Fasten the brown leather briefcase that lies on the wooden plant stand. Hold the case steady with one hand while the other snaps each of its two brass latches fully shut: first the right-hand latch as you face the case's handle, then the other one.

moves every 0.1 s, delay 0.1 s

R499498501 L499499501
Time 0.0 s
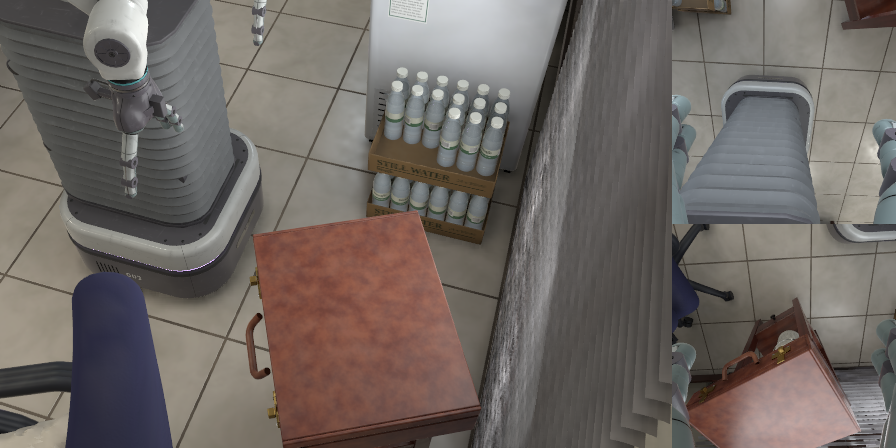C553 R425717442500600500530500595126t500425646i512574647m488574647e357593463 L469714530500600500470500404126t500575645i512426647m488426647e497668618

R500501501 L499502501
R501508500e506510496 L500508501e503511499
R502519500501500502500e511519495 L501516501500500501500e507521497
R503532500501500504500e519527492 L501524501e510530496
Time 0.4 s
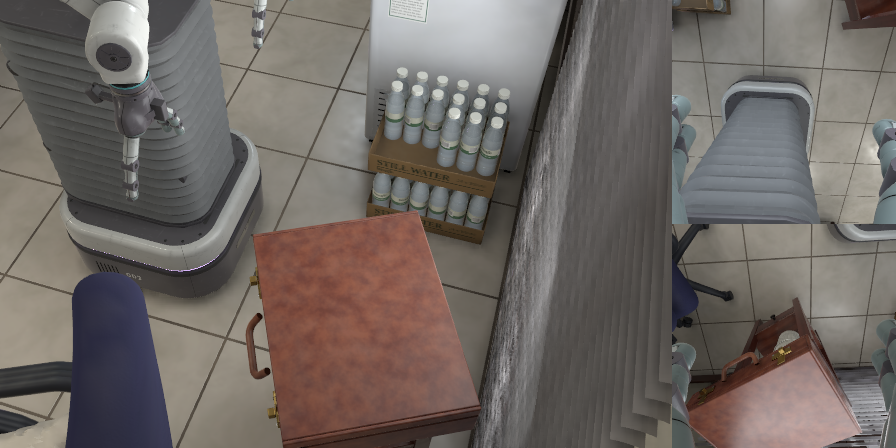C553 R426722442499600501530500595126t500425646i512574647m488574647e359597462 L469719530499600500470500404126t500575645i512426647m488426647e498672618

R505541499501500505500e526529488 L501527501e510531496
R503540500501500504500e526529488 L500526501e510531495
R502534500501500503500e522528491 L498521501e510528495
R501531501501500503500e520526492 L498517501e509526494
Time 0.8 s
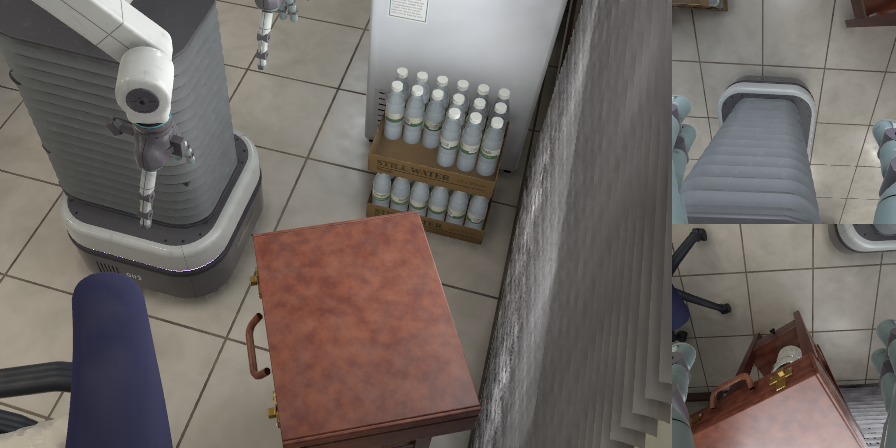C553 R428739441492600503530500595126t500425646i512574647m488574647e369609458 L470730529499600500471500404126t500575645i512426647m488426647e503685616

R500531501501500504500e522527491 L498517502e510526494
R502531500501500504500e521528492 L499517501e510526494
R503533500501500504500e522529491 L499518501e510527494
R502534500502500504500e523530491 L499517502e510527493
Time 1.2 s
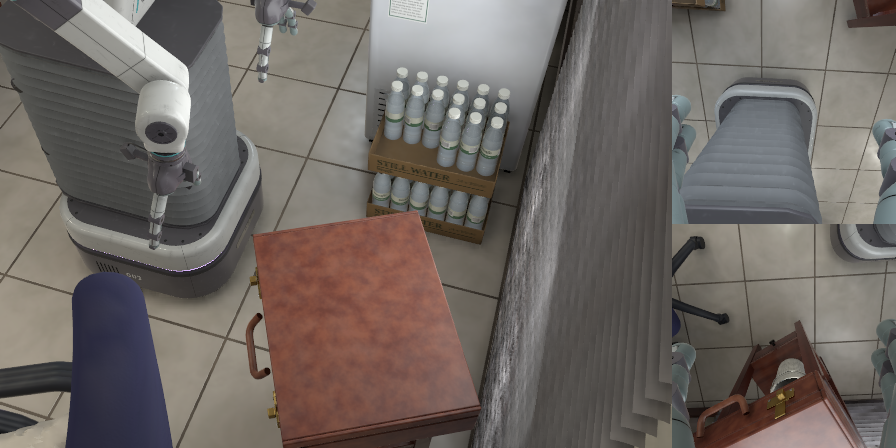C553 R428752441487599504530500595126t500425646i512574647m488574647e375617456 L469738530499600500471500404126t500575645i512426647m488426647e506694614

R500527501501500503500e516527497 L499512502e511525492
R500513501e507517501 L499503501500500499500e508515493
Re503507500 L498497501
R498497501500500500500
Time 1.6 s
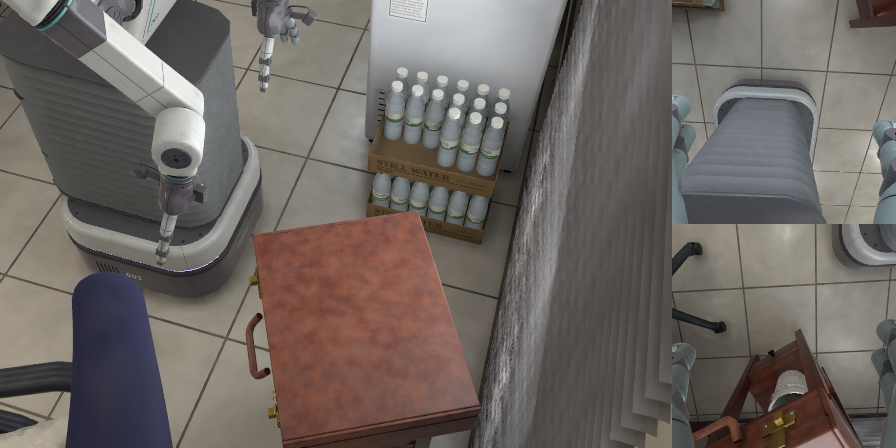C553 R429762441483598505530500595126t500425646i512574647m488574647e381628456 L470742530500600500471500404126t500575645i512426647m488426647e510704611

hold
hold
R501500500 L501501500499500500500t500499500i500501500m500501500
R503500496498497500500t500506500i500494500m500494500 L501502494498502498500t500494500i500506500m500506500e500492499
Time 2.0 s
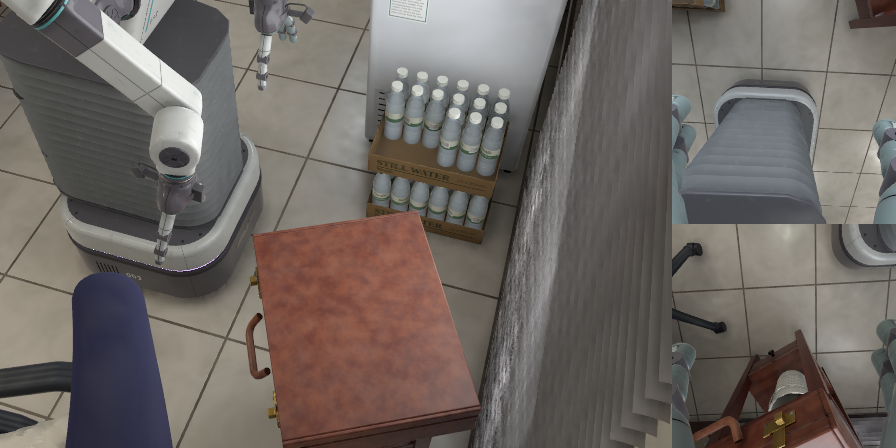C553 R429761441483598506530500595126t500425646i512574647m488574647e381628455 L469742530500600500470500404126t500575645i512426647m488426647e510703611

R505500491496494500500t500512500i500489500m500489500e506504493 L502503486496505496500t500488500i500512500m500512500e499483494
R507502485493491499500i500489500m500489500e504508489 L504504475494509494500t500488500i500512500m500512500e498486488
R510504480491489499500t500510499i500489499m500489499e504510487 L506507467492512492500t500490500i500511500m500511500
R512504477491487499500t500507500i500489500m500489500e503512484 L507508463491513491500t500493500i500511500m500511500
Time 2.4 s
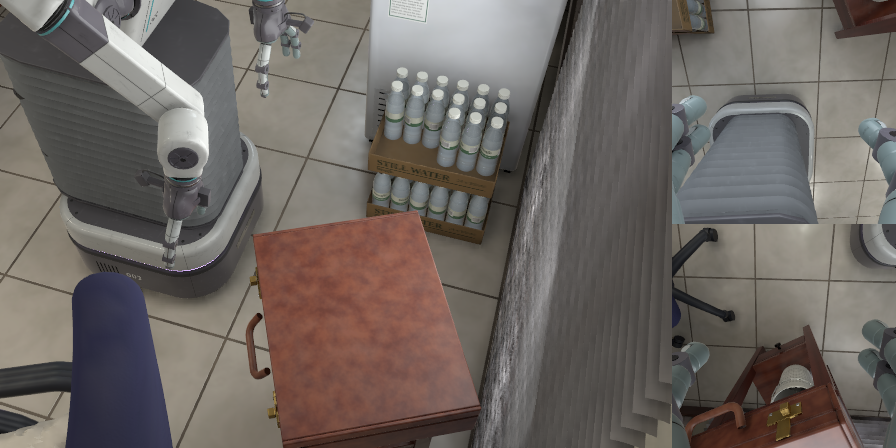C553 R432763434484599495518508598107t500437646i512561647m488561647e382630452 L471744519508599492459496409105t500562646i512440647m488440647e509697606

R513504476490486499500t500506500i500489500m500489500e499516481 L507508462491513491500t500495500i500511500m500511500
R513504476489485498500t500505500i500495500m500495500e495519479 L507507460490514491500t500495500i500510500m500510500
R512504476489486498500t500506500i500496500m500496500e493522478 L507508460490514491500t500494500i500504500m500504500
R512503475489486499500t500507500i500496500m500496500e491525476 L507508461489514490500t500493500i500503500m500503500
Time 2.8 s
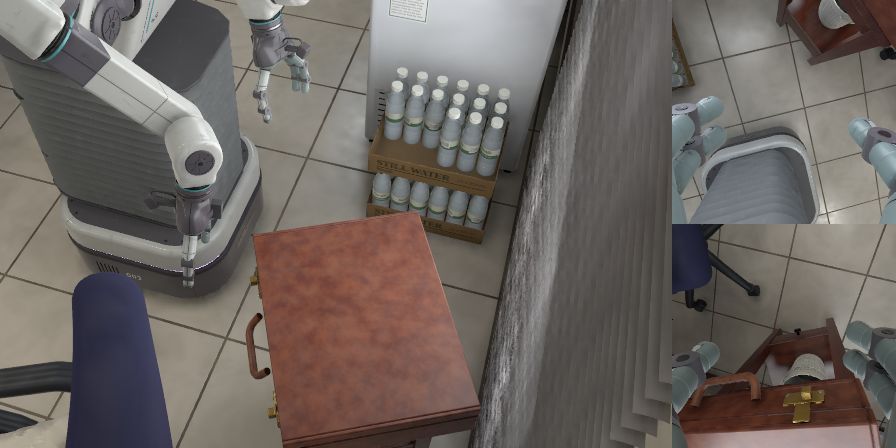C553 R438765423489597477497522597090t500445646i512552647m488552647e379637445 L475748502518596477441492420087t500555646i512451647m488451647e507697599

R512504475489486499500t500499500i500497500m500497500e491527477 L507508461489514490500t500501500i500503500m500503500
R513504476489486498500t500508501i500490500m500490500e498520483 L507508461490514490500t500492501i500510500m500510500
R513504475489486498500t500501500i500498500m500498500 L508509461490514490500t500498500i500501500m500501500
R513504475489485499500t500504500 L508508460490514491500t500494500i500503500m500503500
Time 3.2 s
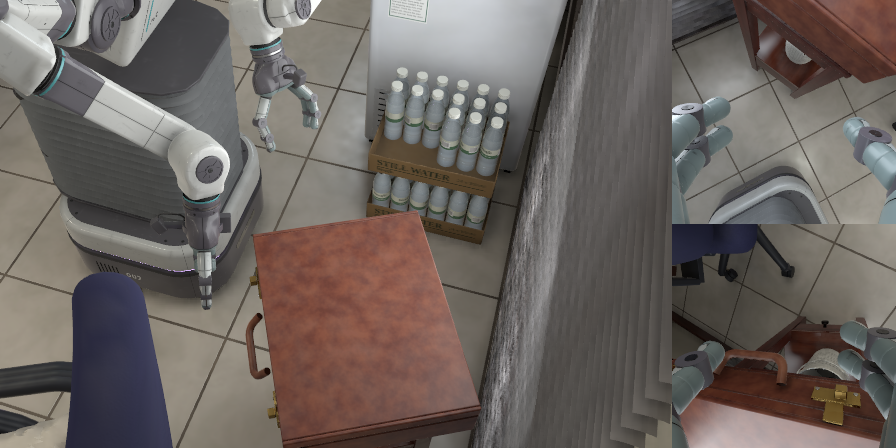C553 R444767413496593463480536591080t500449646i512546647m488546647e377644439 L478751486524589461426491433078t500551647i512456647m488456647e505698594

R512504476490486499500i500503500m500503500 L507508462490513491500t500500499i500495500m500496500e494516488
R512504475489485498500 L508509460489514491500e493518488
R512504475489486498500 L508509460489514491500i500497500m500497500e492515488
R512503475489486499500 L508508461490514490500e491512487
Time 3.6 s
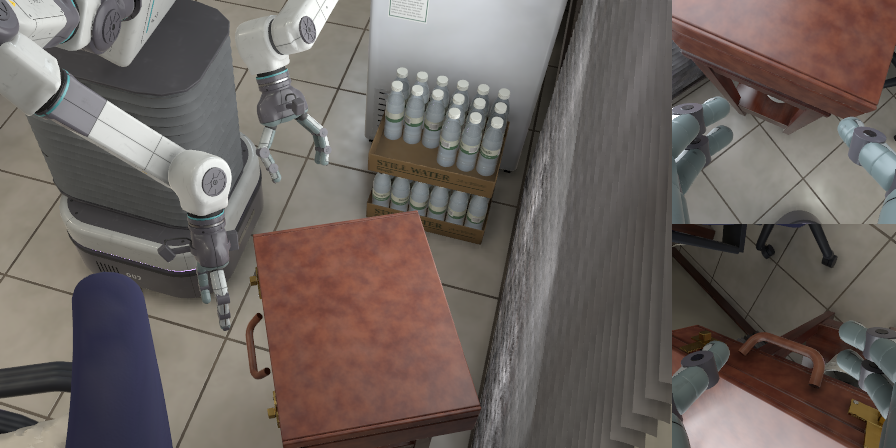C553 R450770401507586449463549579080t500451646i512547647m488547647e379647436 L483756468526579445413494451079t500549646i512453647m488454647e502703588

R511504475490485499500 L507508461490514490500
R512505475490485498500 L508508461489514491500
R512504475490486498500 L508508461489513491500
R511503477490487498500 L507508465491512492500
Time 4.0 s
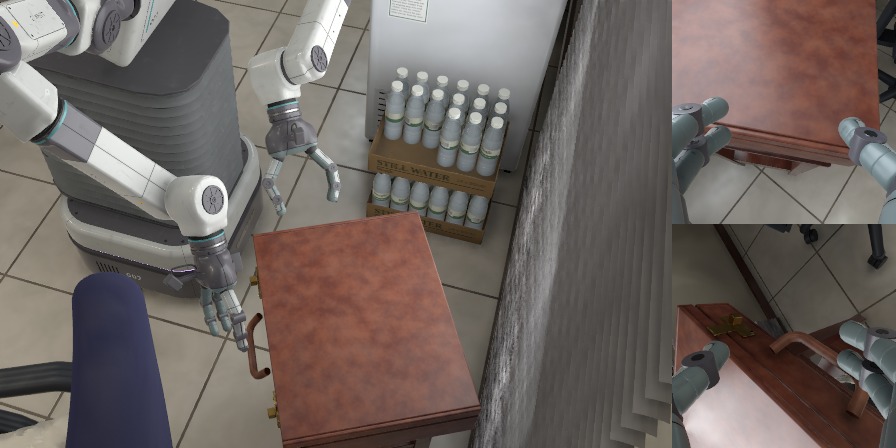C553 R457772389522576439447561559080t500451646i512548647m488548647e379656430 L487760448523565428404503472079t500549646i512452647m488453647e497708581

R509502481491489499500 L506506470492511493500
R506501486494492499500 L505504478493508494500
R503500491496494499500 L503502486495505496500
R501499496 L501500494497503498500
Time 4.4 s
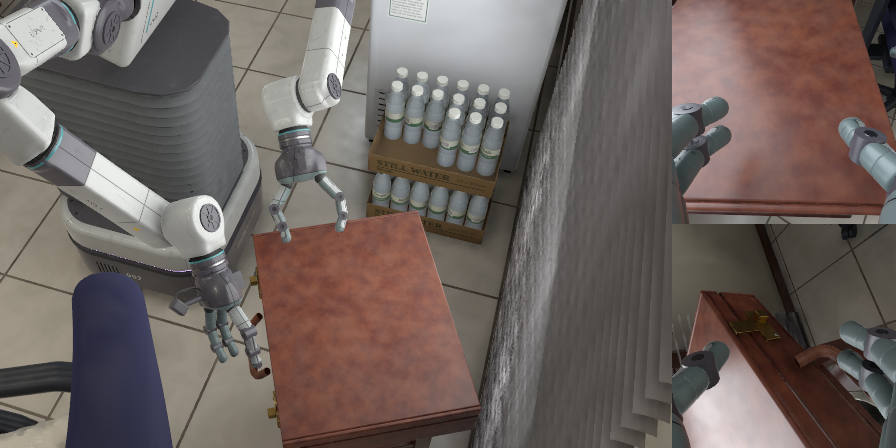C553 R460774382530571436442567546080t500451646i512548647m488548647e377661428 L489762438519557420402510483079t500549646i512452647m488453647e494711577

L500499499
hold
hold
hold
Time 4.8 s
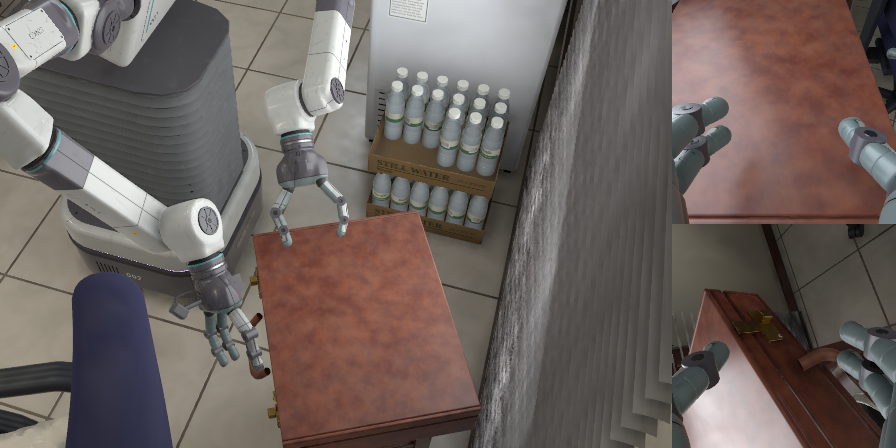C553 R460774381531570436441568544080t500451646i512548647m488548647e377662428 L489762437519556419402510485079t500549646i512452647m488453647e493712576

hold
R499497501 L499498502
R499495501 L498497503
hold
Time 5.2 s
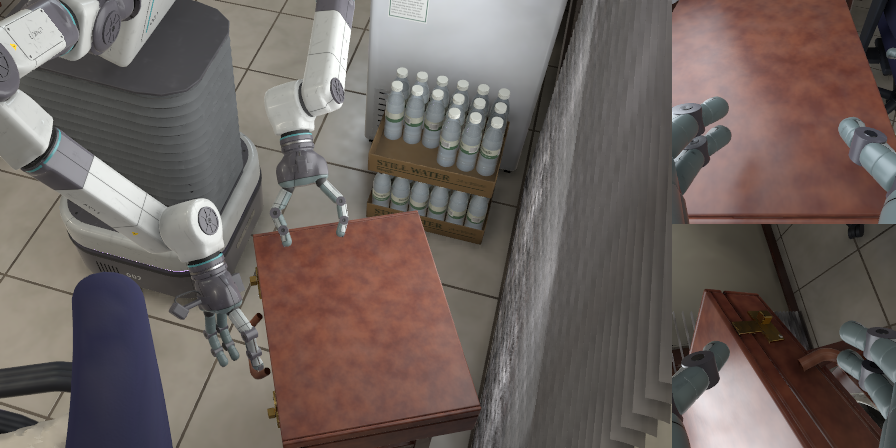C553 R460773381531570436441568545080t500451646i512548647m488548647e377661428 L489762437518556419402510485079t500549646i512452647m488453647e493712576

hold
hold
R502509488 L498507502
R505519474 L497515502501500500500
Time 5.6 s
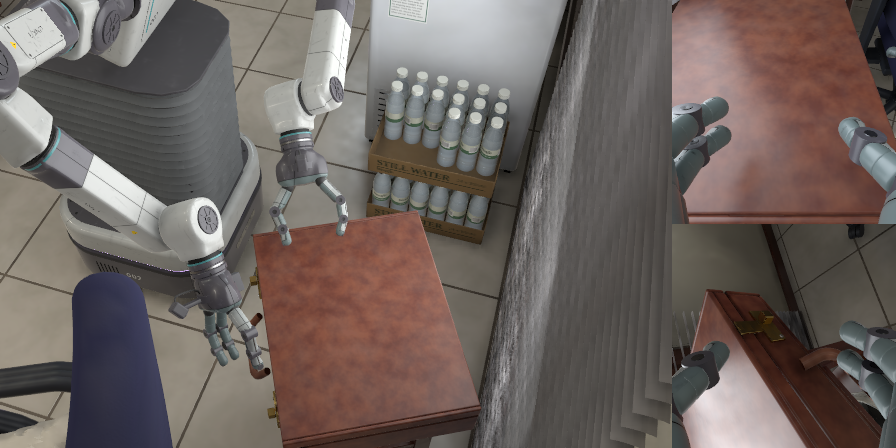C553 R461774379532570435441568544080t500451646i512548647m488548647e377663427 L489763437519556419402510485079t500549646i512452647m488453647e493713576

R507528468 L497520501
R507529469 L497517501
R505527475499500500500 L497513502
R503522483e491549492 L498508502
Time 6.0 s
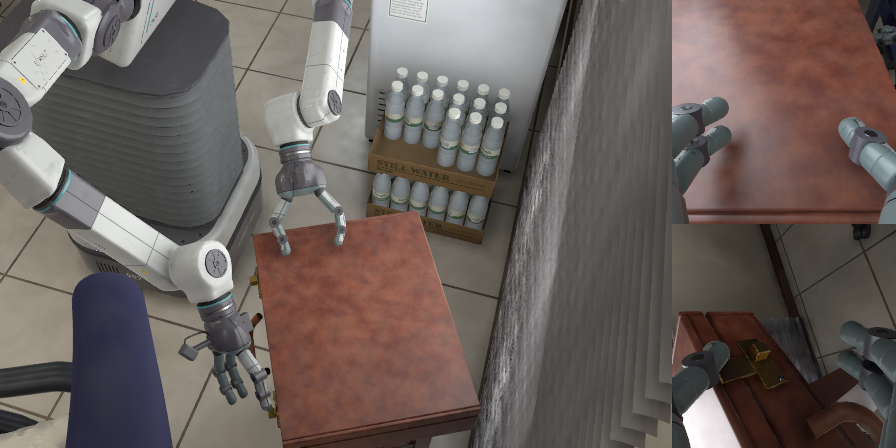C553 R464788366531570436441567545080t500451646i512548647m488548647e377681421 L488771437518557420402510485079t500549646i512452647m488453647e491716575

R504515489e485551498 L499505502
R503512492e476561502 L500506502
R501508498e481547504 L500507502
R499501503e491521503
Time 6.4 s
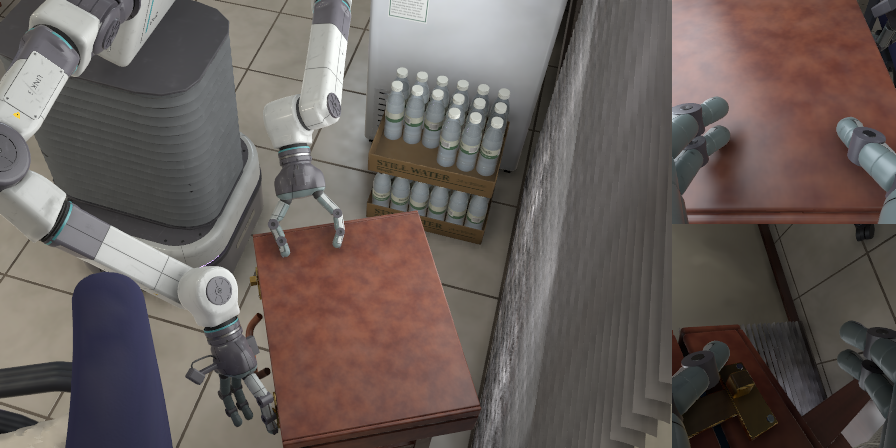C553 R466794362531570435441567545080t500451646i512548647m488548647e372697421 L488772437518556419402509485078t500548645i512452647m488452647e491717575

R497498508e500501500 Lt500502500
R497498510e505491499
R498498510e506489499
R498498510 Lt500503500
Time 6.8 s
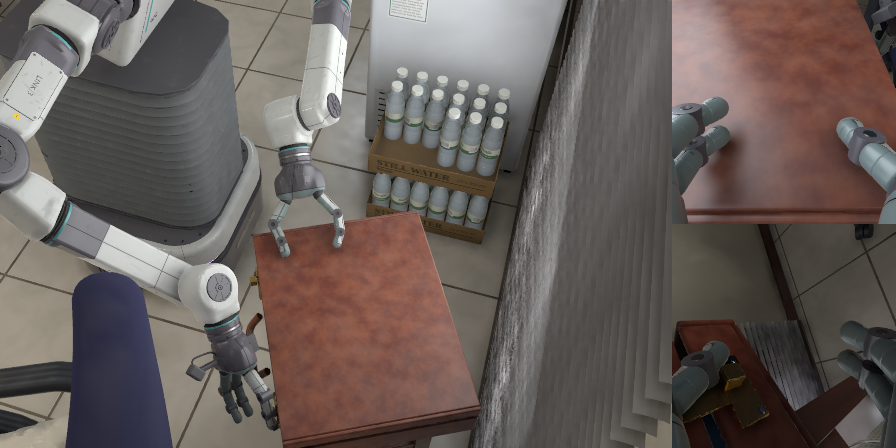C553 R466794365531569435441568544080t500450646i512548647m488548647e372696421 L488772437518556419402509485078t500548645i512452647m488452647e491717575

R497497509t500501499
R497497507
hold
hold
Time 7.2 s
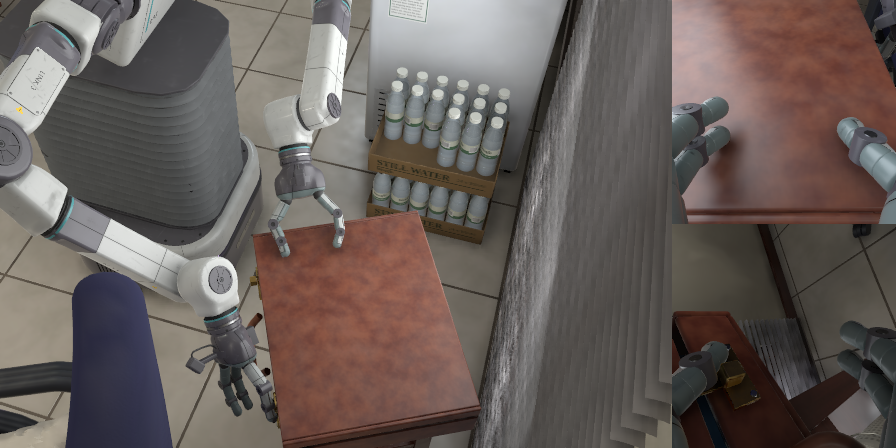C553 R465794368531569435441568544081t500449645i512548647m488548647e373693421 L488772437518556419402509485079t500548645i512452647m488452647e491717575

R498495499t500503500 Lt500503501
R497492498
R494484504t500503500 Lt500504501
R491476514t500500501 Lt500504500
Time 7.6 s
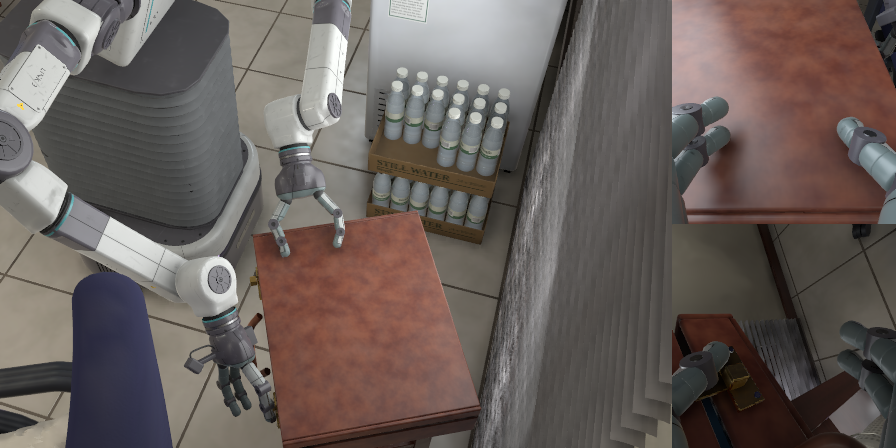C553 R464792368531569435441568544079t500452645i512548647m488548647e375687421 L488772437518556419402509485079t500548646i512452647m488452647e491717576

R489471526
R487472534501500499500t500499500
R489478534507502497500 Lt500504500
R492486530513505494500 Lm500499500
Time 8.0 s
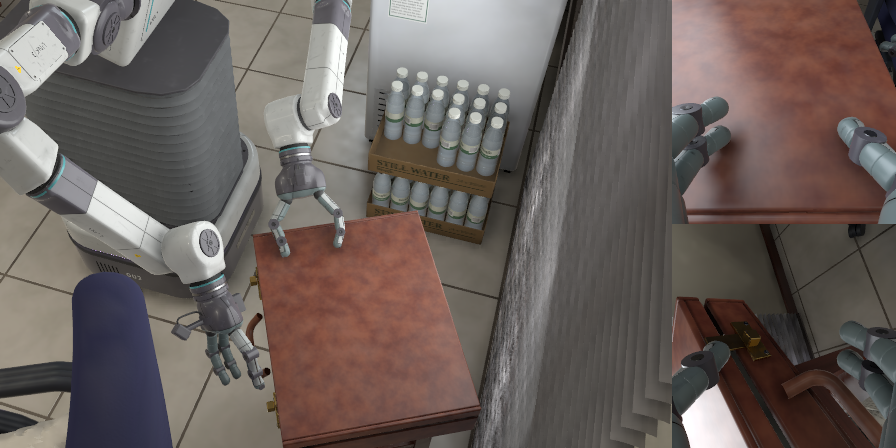C553 R460782379532570436442568545079t500451646i512548647m488548647e377672424 L488772437518556419402509485079t500549646i512452647m488452647e491717576

R494490529515506492500
R494490529516506492500
R495491529516505492500
R495492529516505492500 Lt500505500
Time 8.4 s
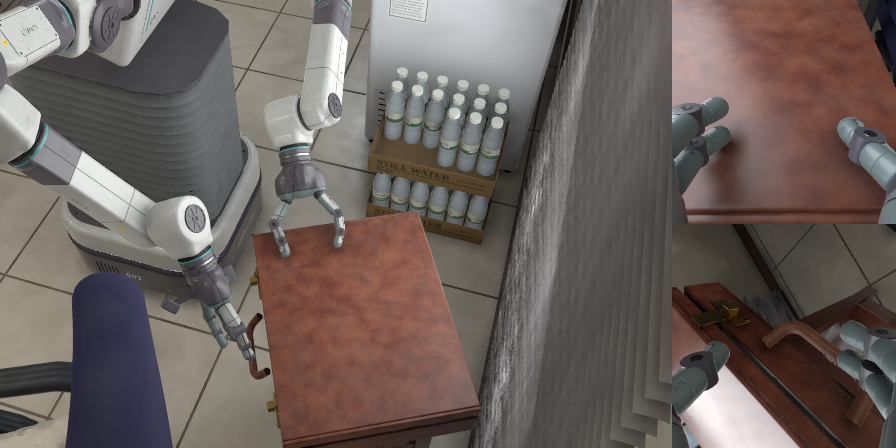C553 R457777393537580452456560567080t500451645i512548647m488548647e371659430 L488772437518556419402509485079t500549646i512452647m488452647e491717575

R495493528516506492500
R494493528516506492500
R494494529516505493500
R494495529516505493500
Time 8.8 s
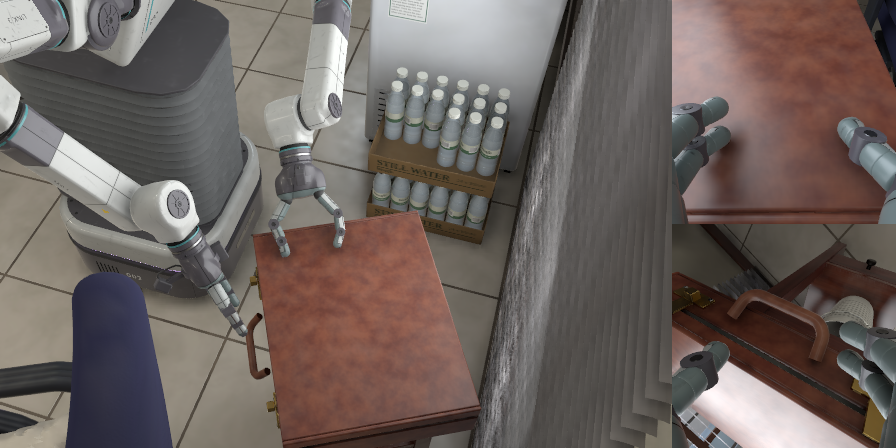C553 R454775406542585469468546583080t500451645i512548647m488548647e365655434 L488772437518556419402509485079t500549646i512452647m488452647e491717576

R495496529516505492500
R495497529516505492500
R495498527514505492500
R495499523512505493500
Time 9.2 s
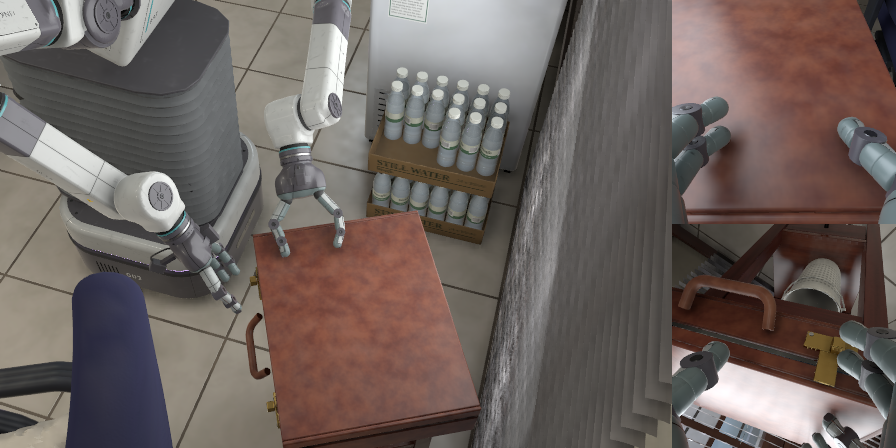C553 R453774417549585483478531593080t500451645i512548647m488548647e358655437 L488772437518556419402509485079t500549646i512452647m488452647e491717575

R496501518510503495500
R497502513507502497500 Lm500498500
R498501508504501498500 Lt500506500
R499500503
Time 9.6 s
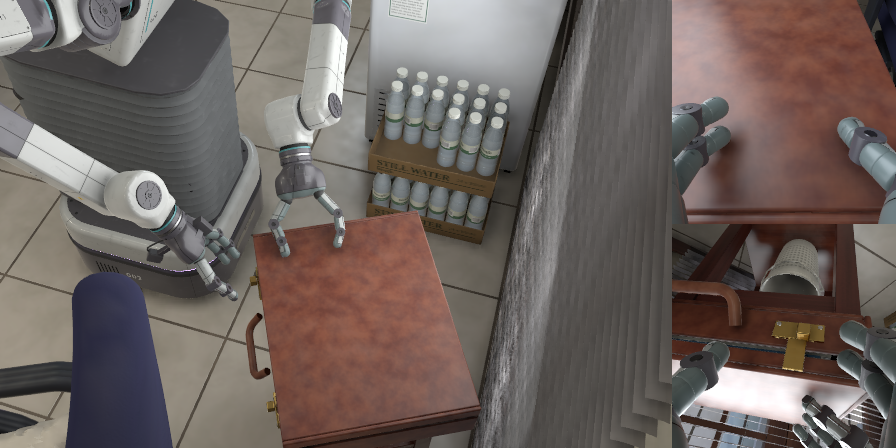C553 R451775424554584492484520597080t500451645i512548647m488548647e351659438 L488772437518556419402509485079t500549646i512452647m488452647e491717576

Lt500506499
hold
hold
hold
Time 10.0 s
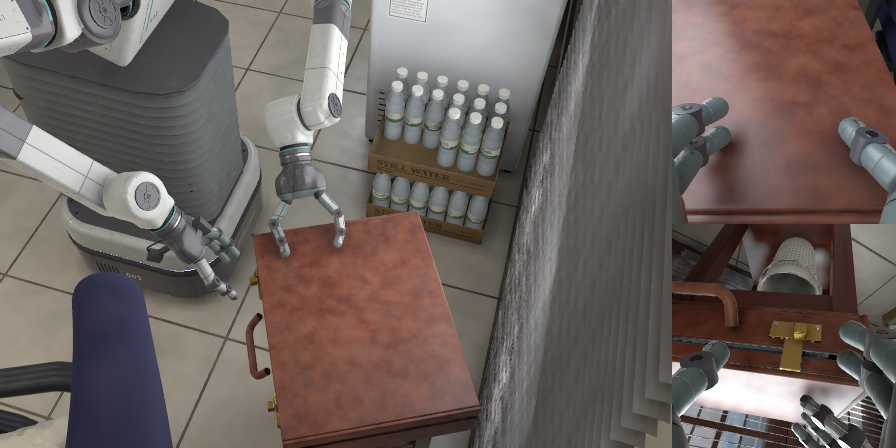C553 R451775424555583492485519597080t500451645i512548647m488548647e351659438 L488772437518556419402509485079t500549645i512452647m488453646e491717575

R499499501
R499500501
Lt500505500m500497500
hold
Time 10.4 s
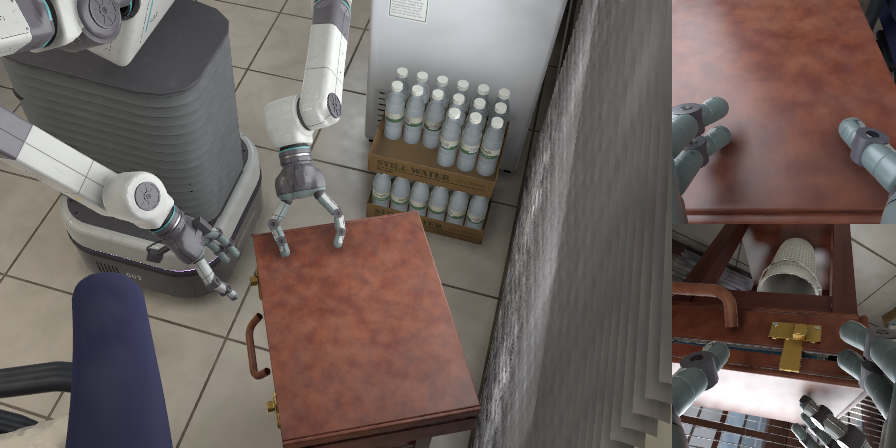C553 R451776424555583492485519597080t500451645i512548647m488548647e351659438 L488772437518556419402509484079t500549645i512452647m488453646e491717575

hold
R503505498
R507512495
R509515493 Lt500505501
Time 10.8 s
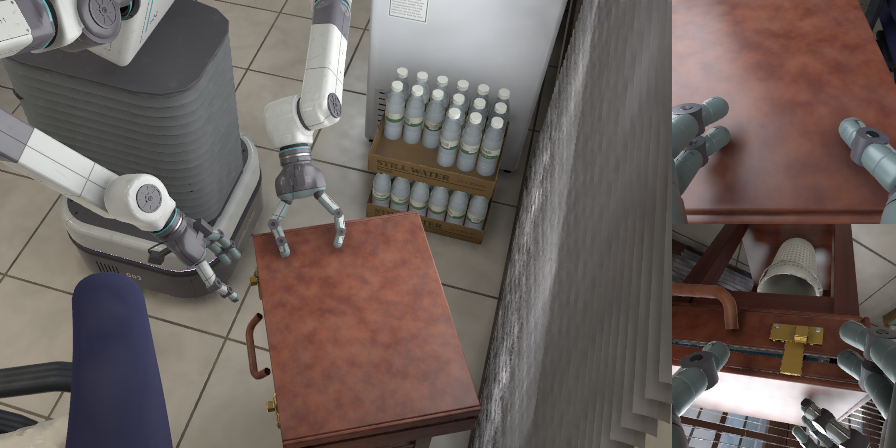C553 R453778423555583492484519597080t500451645i512548647m488548647e352663436 L488772437518556419402509484080t500549645i512452647m488452646e491717575

R509514493
R509512495
R508508498
R505504497
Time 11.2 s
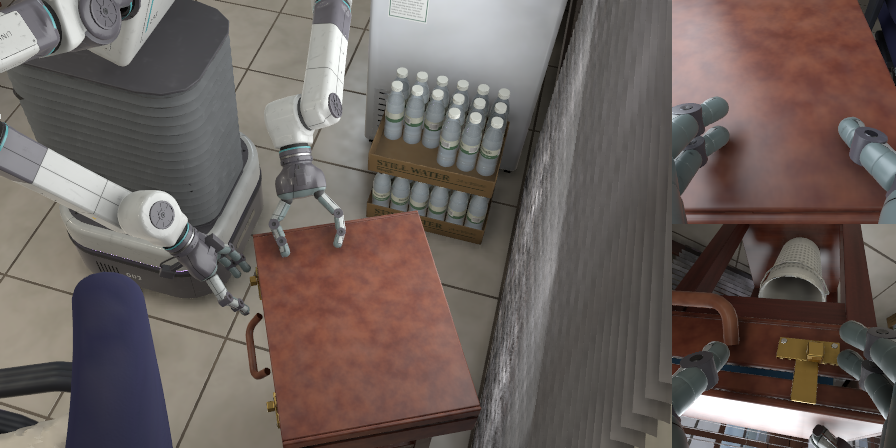C553 R456783421555583492484519597080t500451645i512548647m488548647e355668432 L488772437518556419402509485080t500549646i512452647m488451646e491717576

R503501495 Lm500498501
R502499493
R501499492
R500499492 L500507501
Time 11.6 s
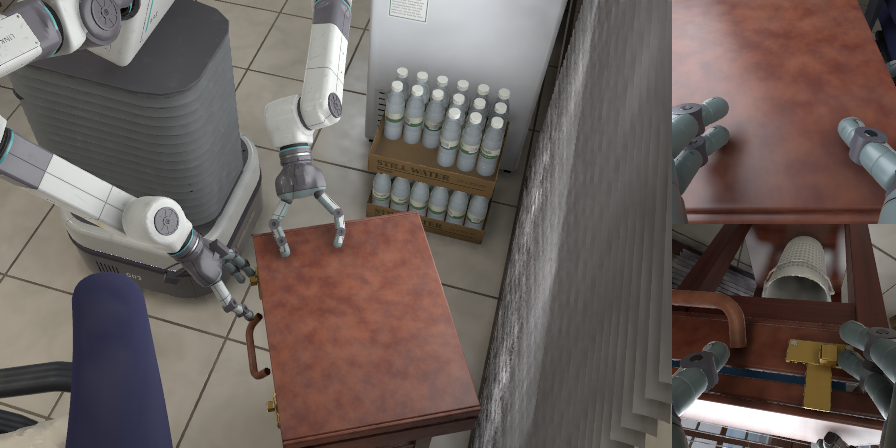C553 R458784418555583493484519597081t500451645i512548647m488549647e357669431 L488772437518556419402509485080t500549646i512452647m488451647e491717576

R501499492 Lt500503500m500499500
R501499493m500497500 Lt500497500i500503500m500503500
R500499495 Lt500493500i500506500m500506500
R500499497 Lt500491500i500507500m500507500
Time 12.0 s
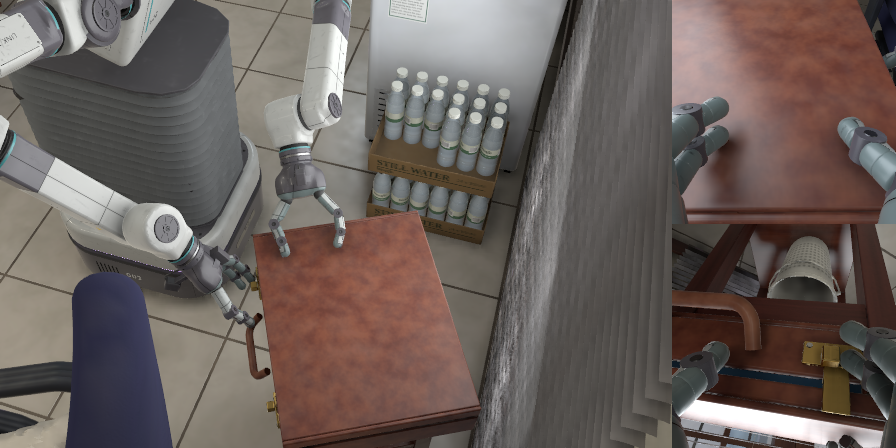C553 R458784415555583493484519597081t500451645i512548647m488550647e358668430 L488772437518556419402509485078t500548646i512455647m488450647e491717575

Lt500493500i500504500
Rm500495500 Lt500495500i500500499m500506500
Rm500494500 Lt500498500i500497500m500505500
R499499501500501501500t500496500i500504500m500497500 Lt500499500i500496500m500503500
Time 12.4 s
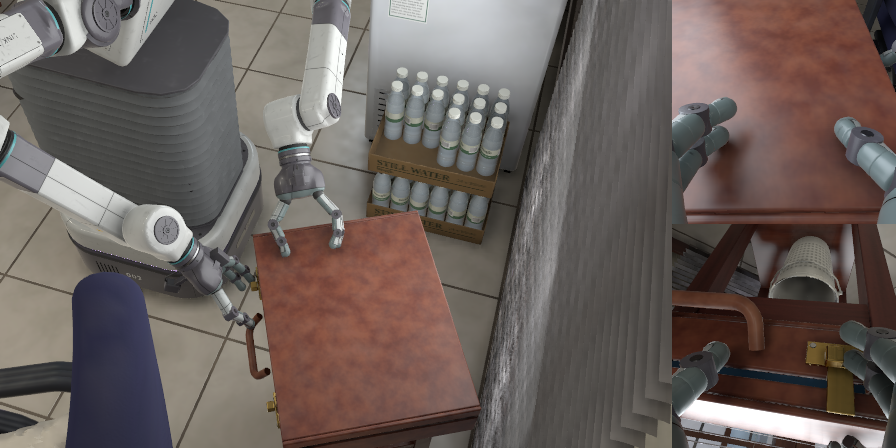C553 R458784414555583493484519597081t500451645i512548647m488551646e358668430 L487772437518556419402509485075t500546646i512457646m488451646e491717575

R496498504t500490501i500510500m500504501 Lt500501500
R493495506t500487501i500515500m500511501 Li500497500m500502500
R488488504t500482500i500516500m500518500 L501504502t500507502i500492501m500495502
R483481500t500485500i500514500m500518500 L501499502t500520502i500480501m500485502
